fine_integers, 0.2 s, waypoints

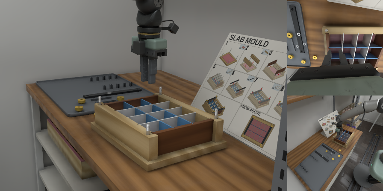R 633 12 148, 0 0 -100, 16 -99 0, 24. Base. Camera 128 -878 400, 46 84 -29, 88 -48 2
63290,1250,14762,31280,2446,-1,2400,0,0,0

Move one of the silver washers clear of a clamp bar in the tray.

64921,10762,14599,31292,2469,4,2400,1,42,1
